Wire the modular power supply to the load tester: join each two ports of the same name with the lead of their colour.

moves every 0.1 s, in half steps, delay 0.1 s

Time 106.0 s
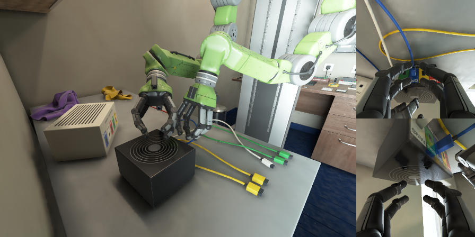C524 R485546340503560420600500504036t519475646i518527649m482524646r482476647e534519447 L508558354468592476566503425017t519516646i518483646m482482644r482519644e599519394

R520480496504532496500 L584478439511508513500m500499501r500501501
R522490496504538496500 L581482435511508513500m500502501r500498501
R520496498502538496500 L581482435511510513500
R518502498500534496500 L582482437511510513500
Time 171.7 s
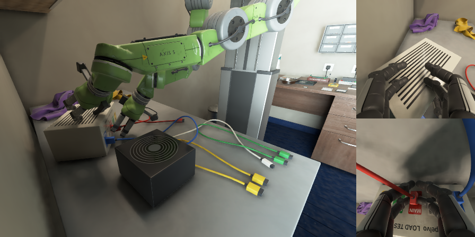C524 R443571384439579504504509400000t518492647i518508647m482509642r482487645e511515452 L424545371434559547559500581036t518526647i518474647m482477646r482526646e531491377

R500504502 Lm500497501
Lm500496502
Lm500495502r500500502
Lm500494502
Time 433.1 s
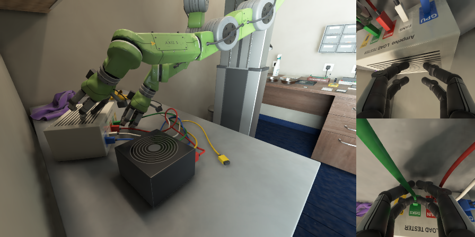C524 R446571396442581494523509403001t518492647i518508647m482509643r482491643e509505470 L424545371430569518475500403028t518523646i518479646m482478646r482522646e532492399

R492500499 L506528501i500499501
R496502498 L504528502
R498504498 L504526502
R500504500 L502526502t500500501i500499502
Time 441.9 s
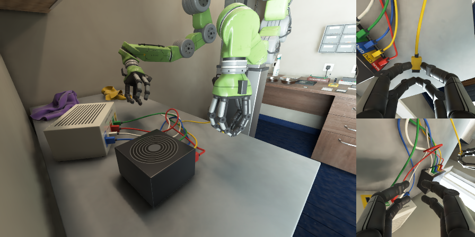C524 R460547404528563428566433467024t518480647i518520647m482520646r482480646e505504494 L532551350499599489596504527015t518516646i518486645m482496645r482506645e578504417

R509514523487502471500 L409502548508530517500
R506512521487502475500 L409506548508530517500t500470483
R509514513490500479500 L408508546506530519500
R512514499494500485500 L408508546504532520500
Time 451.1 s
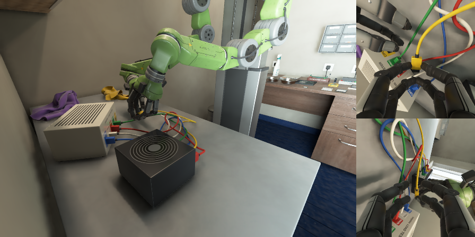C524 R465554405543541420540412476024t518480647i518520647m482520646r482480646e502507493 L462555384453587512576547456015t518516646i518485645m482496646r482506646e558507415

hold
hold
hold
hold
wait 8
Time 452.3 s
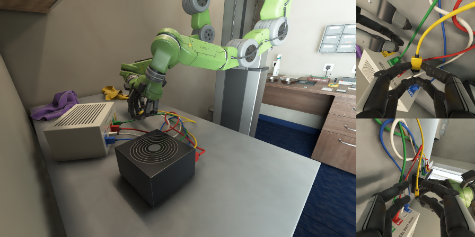C524 R465554405543541420540412476024t518480647i518520647m482520646r482480646e502507493 L462555384453587512576547456015t518516646i518485645m482496646r482506646e558507415

hold
hold
hold
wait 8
R511504489500502500500
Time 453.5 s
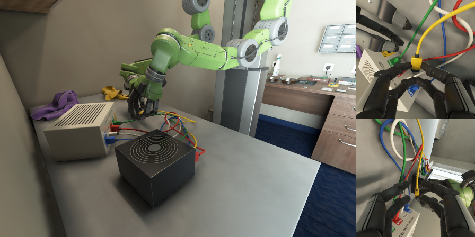C524 R465554405543541420540412476024t518480647i518520647m482520646r482480646e502507493 L462555384453587512576547456015t518516646i518485645m482496646r482506646e558507415

R522508478500506502500
R525512469500506502500
R525514467500504502500
R519512472
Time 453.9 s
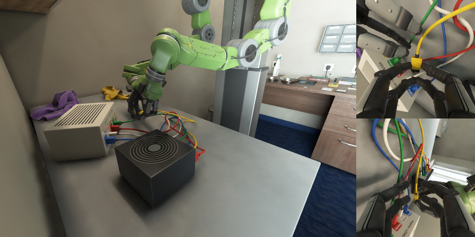C524 R468556401541542419540412475024t518480647i518520647m482520646r482480646e504508493 L462555384453587512576547456015t518516646i518485645m482496646r482506646e558507415

R512508483500502500500
R505502491
hold
hold
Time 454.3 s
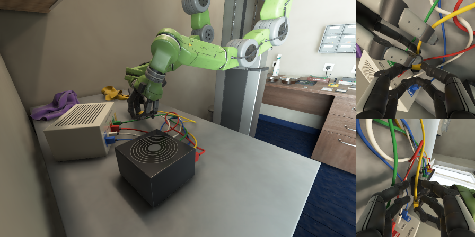C524 R470558396540542419540412474024t518480647i518520647m482520646r482480646e505509492 L462555384453587512576547456015t518516646i518485645m482496646r482506646e558507415

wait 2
R502500502
hold
Rt500509500i500491500m500491500r500510500
Rt500512500i500490500m500482493r500518493
Ri500490500m500482493r500518493
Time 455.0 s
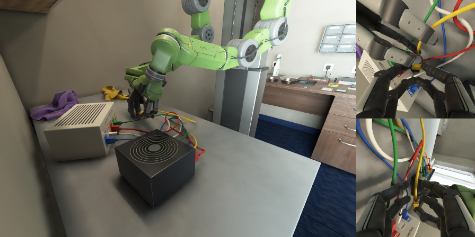C524 R470558397540542418540412474020t518482647i518518647m482518647r482482647e505509492 L462555384453587512576547456015t518516646i518485645m482496646r482506646e558507415

Rm500483492r500517492
Rm500483491r500517491
hold
hold
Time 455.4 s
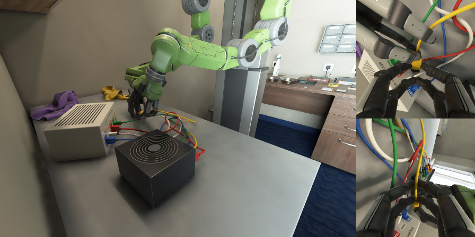C524 R470558397540542419540412474000t518492647i518508647m482509644r482491644e505509492 L462555384453587513576547456015t518516646i518485645m482496646r482506646e558507415

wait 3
Lt500492497i500510497m500511495r500489495
Lt500501500i500501500m500501500r500499500
Li500499500m500499500r500501500
Lt500502500i500499500m500499500r500501500
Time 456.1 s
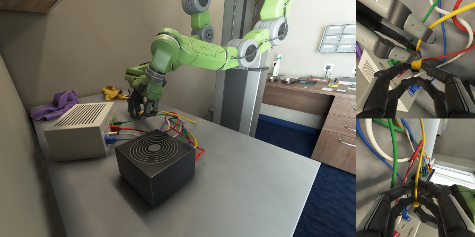C524 R470558397540542419540412474000t518492647i518508647m482509644r482491644e505509492 L462555384453587512576547456018t518518646i518484646m482495647r482508647e558507415

Lt500502500i500499499m500498499r500502499
Lt500503500i500498499m500498499r500502499
Lt500508500i500491500m500488500r500512500
Lt500506501i500489501m500483501r500514501
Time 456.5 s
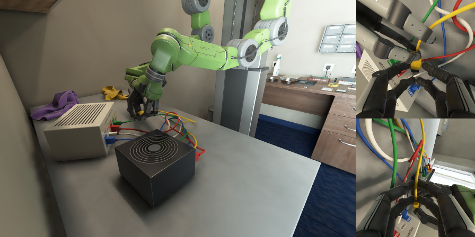C524 R470558397540542419540412474000t518492647i518508647m482509644r482491644e505509492 L462555384453587512576547456024t518521646i518481645m482492646r482510646e558507415

Lt500503501i500493501
Lt500499500i500499500r500506500
L506492499498502502500i500503500
L512478499
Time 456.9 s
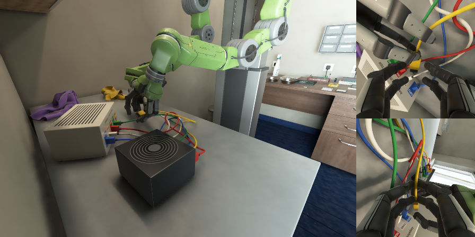C524 R470558397540542418540412474000t518492647i518508647m482509644r482491644e505509492 L462555384453587512576547456035t518525647i518474646m482477647r482523647e558507415

L514462496496508502500r500501500
L511446493492516505500
L491450493485528512500
L457464497478542517500
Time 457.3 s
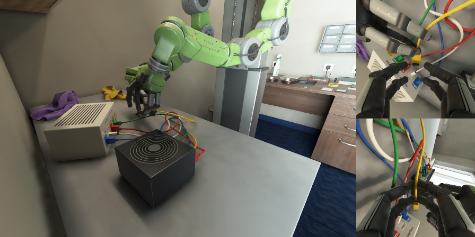C524 R470558397540542418540412474000t518492647i518508647m482509644r482491644e505509492 L464546383451586512570548447032t518524646i518476646m482476647r482524646e560506415

R500498502504502502500 L434482499474550519500
R496500504509506505500 L423488498470552521500
R493502509519512512500 L424490500468552524500
R491502511528518517500 L424488502466550524500
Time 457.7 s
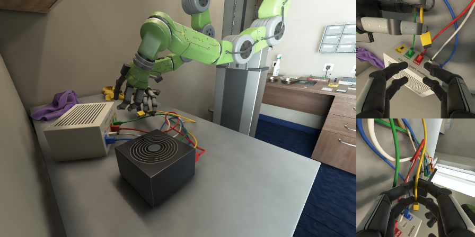C524 R469558397536547419541414469000t518492647i518508647m482509644r482491644e506509493 L450543382444582515539542418032t518524646i518476646m482476647r482524646e552504412

R492500515534524520500 L426486502466548524500
R490502517537528522500 L426488500464548524500
R486504516539528526500 L430490500466544524500
R483506514541530526500 L437494499468538522500
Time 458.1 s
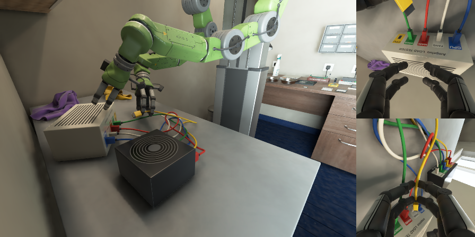C524 R466560401514570430545433441000t518492647i518508647m482509643r482491644e513506497 L433540382437576517500522403032t518524646i518476646m482476647r482524646e542500408

R483504514539530526500 L450500499472532519500
R486504516539530526500 L464512500478524517500
R486506516539530528500 L478520502485516512500
R486508516537532530500e497500472 L492522503491508507500e494498499
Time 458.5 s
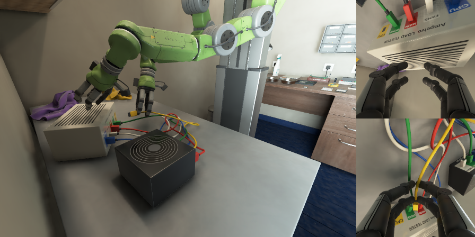C524 R462562404486587453539461417000t518493646i518508647m482509643r482491644e516502497 L423542382432571519477503403032t518524646i518476646m482476647r482524646e535496406

R485508514535530528500 L500520502
R483510512533528527500 L504518502
R479516508526524521500 L504516500500500500500
R474524503520518516500 L504518500
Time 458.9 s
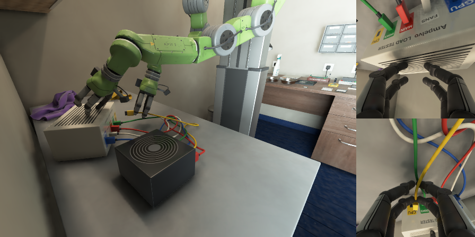C524 R457564407461590481525490404000t518492647i518508647m482509643r482491644e515502490 L422545382431570518475500403032t518524646i518476646m482476647r482524646e534496406

R474530499513510511500 L504522502
R477526496507504505500 Li500501501
R486518498502502502500 Lt500500501
R494508499
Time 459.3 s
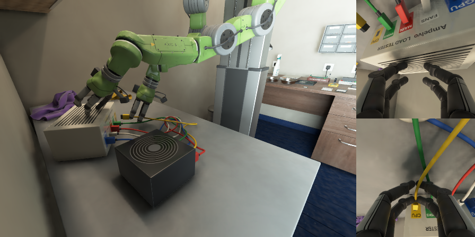C524 R452569408454588491518500402000t518492647i518508647m482509643r482491644e512503483 L422545382430569518475500403033t518524646i518475646m482476647r482524646e534496405

R498502500
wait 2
Lt501501500i500502501
hold
R496502498
Lt501501501
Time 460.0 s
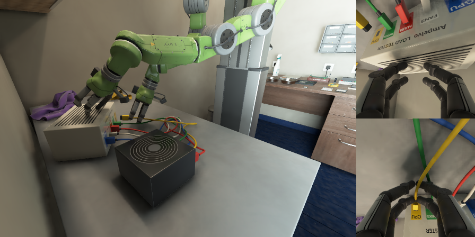C524 R452570407454588491518499402000t518492647i518508647m482509643r482491644e512503482 L422545382430569518475500403032t518524646i518475646m482476647r482524646e534496405

Li500502502
hold
hold
R496500500504500498500 Lt501501500
R494500501508498495500
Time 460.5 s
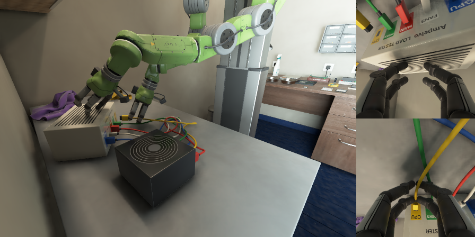C524 R451570407454588491518499402000t518492647i518508647m482509643r482491644e512503482 L422545382431569519474500403032t518524647i518476647m482476647r482524646e533495405

R492498499509496493500 Lt501501500i500501501
R492500499509496493500
R492500499509496491500
R492500501509496493500 Lt501501500i500501500
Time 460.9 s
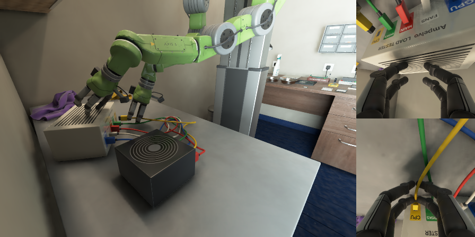C524 R450570407458591495520504402000t518492647i518508647m482509643r482491644e509502479 L422545382431570519474500403032t518524647i518476647m482476647r482524646e533495405

R492500499506498495500
R492500499
R492500499
R492500501
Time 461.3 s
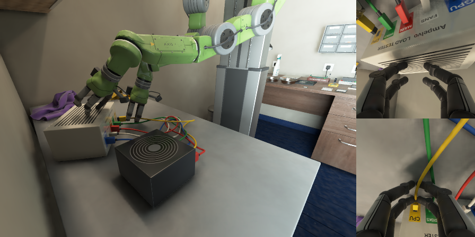C524 R449570407461592498522508403000t518492647i518508647m482509643r482491644e507500476 L422545382431570519474500403032t518524646i518476646m482476647r482524646e533495405

R492500499
R494500499
R492500499
R490500497 Li500502501
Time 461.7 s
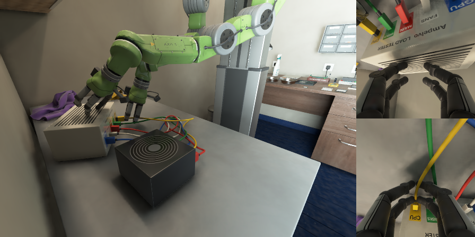C524 R447570407461592498522508403000t518492647i518508647m482509643r482491644e507500475 L422545382431570519474500403032t518524646i518476646m482476647r482524646e534496405

R490498497 L506522501
R488496497 L508522501
R486496498 L508522501
R484496498 L510522501
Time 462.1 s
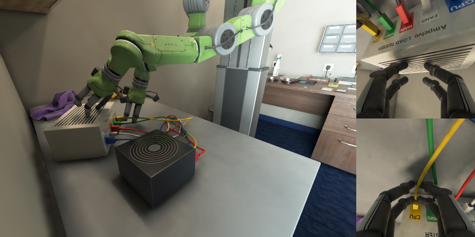C524 R446570407462592498522508403000t518492647i518508647m482509643r482491644e506500475 L422545382430569519474500403032t519524647i518476647m482476647r482524646e534496405

R482496498
R479498496
hold
Li500499500
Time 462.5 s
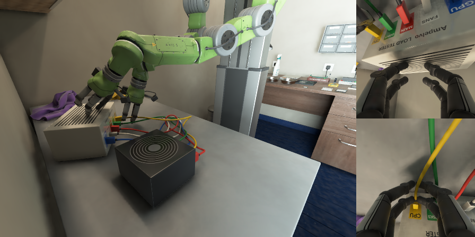C524 R445570407462592499523508403000t518492647i518508647m482509643r482491643e505500474 L422545382430569518475500403032t519525647i518477647m482476647r482524646e534496405

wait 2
R492496499 L504522502
R494498499 L502522502t500500501
R498500500 L500522502t500500501
R500500500 L500522502t500501500
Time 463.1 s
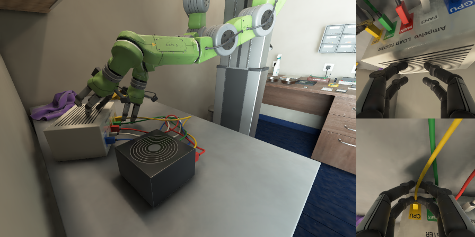C524 R445570407462592499522508403000t518492647i518508647m482509643r482491644e505500474 L422545382430569518475500403032t519524647i518476646m482476647r482524646e534496405

hold
hold
hold
Rt500494500i500505500m500505504r500495503
Rt500489500i500510500m500512504r500488504 Lt500502501
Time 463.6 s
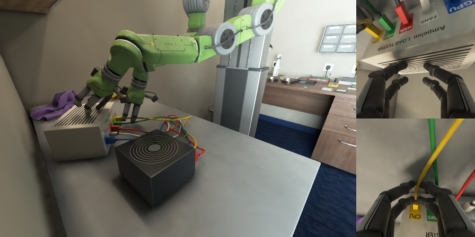C524 R445570407461592498522508403000t518492647i518508647m482509643r482491644e505500474 L422545382431570519474500403032t518523646i518475646m482476647r482524646e533495405

Rt500486500i500514500m500518504r500482503
Ri500513500r500486501 Li500501502
Ri500511500m500505500r500495500
Ri500508500r500501500
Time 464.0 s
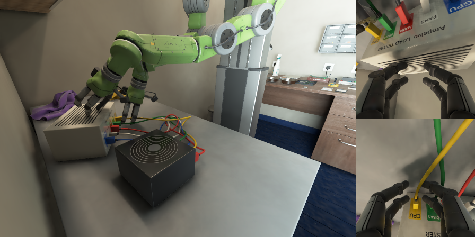C524 R445570407461592498522508403025t518478647i518520646m482524647r482476647e505500474 L422545382431570519474500403032t518523646i518475646m482476647r482524646e533495405

Rm500498499 Lt501502501i500501502
Re502512502 Le500502502
Lt501502501
Ri500502500
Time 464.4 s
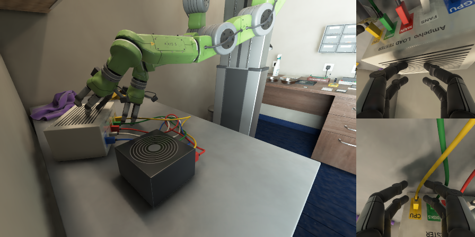C524 R445570407461592498522508403032t518477647i518525646m482524647r482477647e505501474 L422545382431570519474500403032t518524647i518476647m482476647r482524646e533495405

Ri500501500
R502494500 L500516502
R504482500 L500500502
R506464501498498498500i500501501 L510482501502496498500t500503501
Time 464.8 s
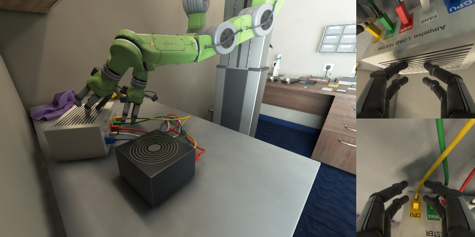C524 R445569407461592498522508403032t518477647i518525646m482523646r482477647e506501475 L422545382431570519474501403032t519524647i518476647m482476647r482524646e533495405

R508442503496496498500i500500501 L526462497508490497500
R515428510492490497500 L552456494511484495500t500499500i500500499
R520428520485478496500i500498500 L582474491517478492500t500498499
R519444526477468492500 L599496485521474490500i500499499
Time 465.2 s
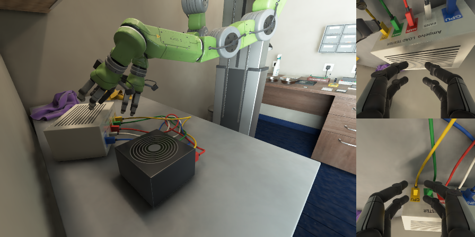C524 R447557407464593491528502404032t518477647i518525647m482523646r482477647e508499479 L429539380432571517483507402033t519525647i518477648m482476647r482524646e538498407

R513466529473462491500 L601508483523474489500
R509482529471460493500 L599510481523474487500
R507488529469460495500i500499500 L599512481521474488500
R509488527468460498500 L599510481521474488500
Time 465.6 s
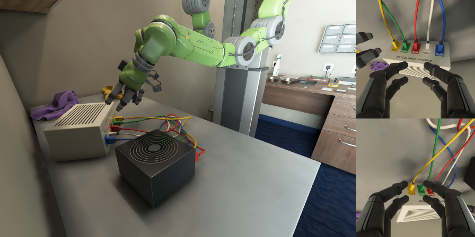C524 R450550413475590464553482417031t518477647i518524647m482523646r482477647e513500493 L450540377434574515504523403032t519524647i518476647m482476647r482524646e553505410

R511488527468462500500 L599510483521474490500
R511488527468464501500 L595508486521474490500
R502498502500500500500 L502498502500500500500
hold
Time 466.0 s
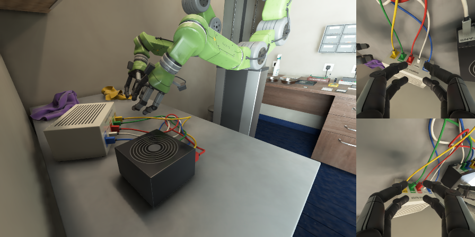C524 R452547417487580441571466438030t518477647i518523647m482523646r482477647e519503503 L469542374437576514522535409033t519524647i518476647m482476647r482524646e566509414

hold
hold
hold
hold
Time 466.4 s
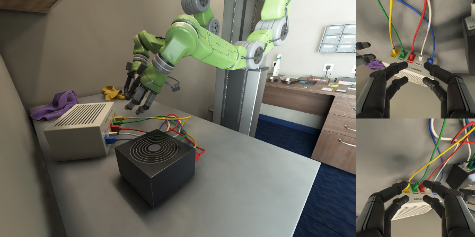C524 R451548415484583447566470432030t518477647i518523647m482523646r482477647e518502501 L463542374436576514517532407033t519524647i518476647m482476647r482524646e563508413

Re498512498 Le498498498
hold
hold
hold
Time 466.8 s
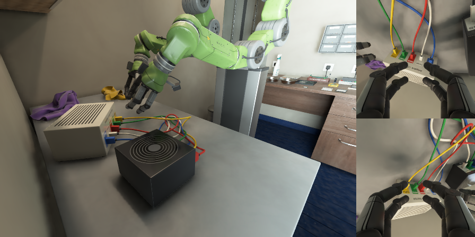C524 R451548416483583447566470432030t518477647i518523647m482523646r482477647e518503501 L463541375436576514517531407033t519524647i518476647m482476647r482524646e563508413

hold
hold
hold
hold
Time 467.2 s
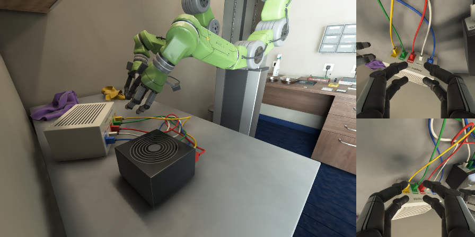C524 R451548416483583447566470432030t518477647i518523647m482523646r482477647e518503501 L463541375436576514517531407033t519524647i518476647m482476647r482524646e563508413

hold
hold
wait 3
Re498516498 Le498498498
hold
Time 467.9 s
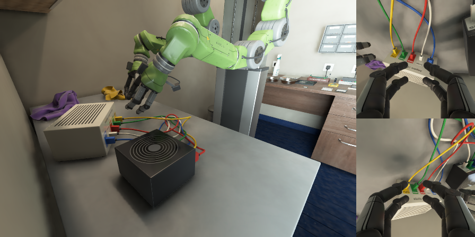C524 R451548416483583447566470432030t518477647i518523647m482523646r482477647e518503501 L463541375436576514517531407033t519524647i518476647m482476647r482524646e563508413

hold
R505494510492492501500 L524500499504494498500
R510492519484482502500 L548504497510488495500
R513488523478476502500 L564504493513482495500
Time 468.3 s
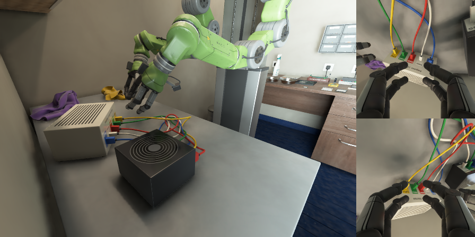C524 R451548416485582445568469434030t518477647i518523647m482523646r482477647e518506502 L465542374437576514518532407033t519524647i518476647m482476647r482524646e564508413

R502498502500500500500 L504498502500500500500
L474496505
hold
hold
